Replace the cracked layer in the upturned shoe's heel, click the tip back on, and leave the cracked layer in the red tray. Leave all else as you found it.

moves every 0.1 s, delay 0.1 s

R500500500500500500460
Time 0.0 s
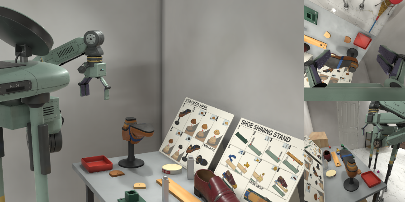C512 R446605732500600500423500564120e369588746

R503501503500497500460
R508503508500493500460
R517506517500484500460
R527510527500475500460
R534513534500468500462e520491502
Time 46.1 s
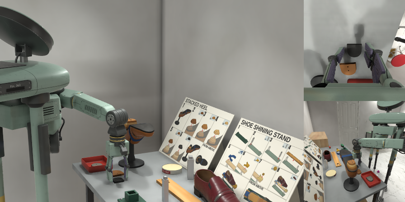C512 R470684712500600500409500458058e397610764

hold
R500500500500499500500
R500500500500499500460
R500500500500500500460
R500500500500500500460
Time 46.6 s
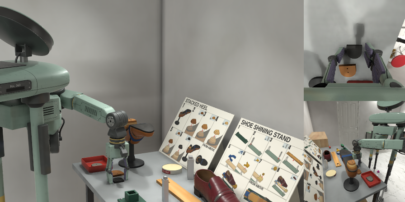C512 R470685712500600500410500457056e397610764

R500500500500500500460
R500500500500500500460
R500500500500500500490
R500500500500500500490
R500500500500500500490
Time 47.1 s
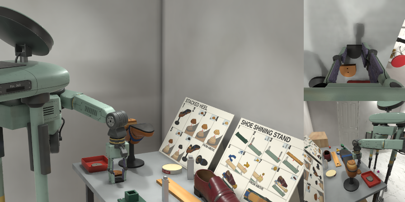C512 R470685712500600500410500457040e397610764

hold
hold
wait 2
R500492500
R500483500
R500467501
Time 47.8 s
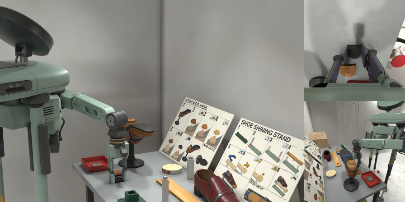C512 R470683712500600500410500457039e396609764

R500456502
R501448504
R502445507
R503445510
R503447513
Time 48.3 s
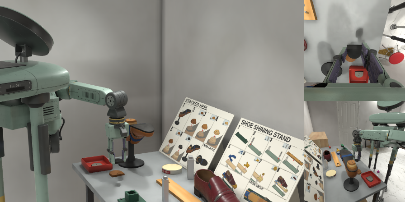C512 R470659714501600500410501457039e392600760

R504447518
R505450524
R507456531
R509463538
R510472545
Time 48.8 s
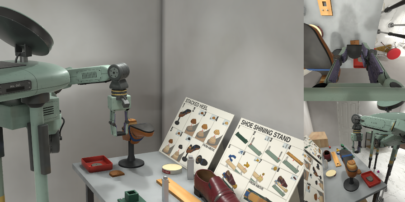C512 R472633726500600499410500457039e390594757

R511482550
R512493554
R513501556
R512505554
R511506551
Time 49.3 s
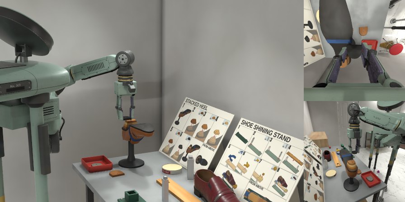C512 R478627752500600499410500457039e394598759

R508505539
R506504527
R503502513
R501501505
hold
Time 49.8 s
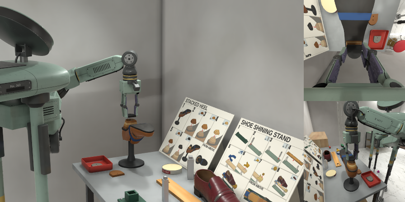C512 R481629766500600500410500457040e396600761

hold
R501503500
R501506500
R501509500
R500509500
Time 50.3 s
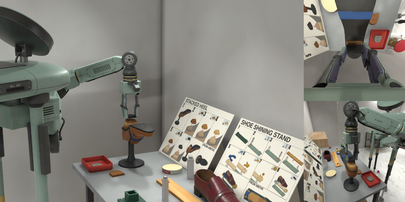C512 R481630766500600500410500457041e396601761

R500508500
R500508500
R501510500
R501513500500501500500
R501513500
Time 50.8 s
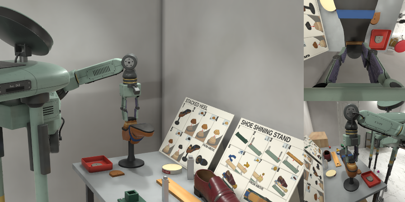C512 R480633766500600501410501457041e395602761

R501512500
R501508500
R501504500
R501500500
R501497500
R501496500
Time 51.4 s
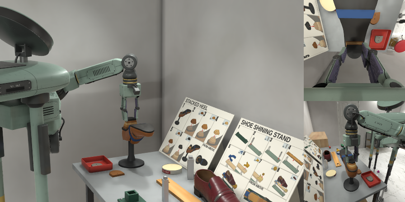C512 R480633766500600500410500457041e395602761

hold
hold
R501498500500500500525
hold
hold
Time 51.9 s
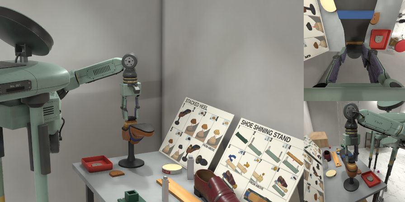C512 R481632766500600500409500458046e396601761

hold
hold
hold
R500497500
R500492500
